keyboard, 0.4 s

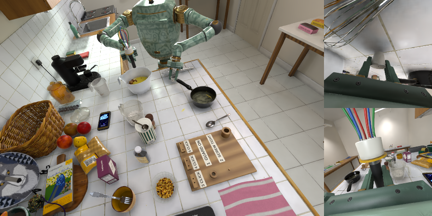R -274 487 862, 39 0 -92, -92 0 -39, 23. L -28 694 884, -27 79 -55, 90 0 -44, 36. Base. Camera 736, -12 75 65, 99 16 0

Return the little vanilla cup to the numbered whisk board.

R> x23 L> a23 r68 s20 e15 l1 x4
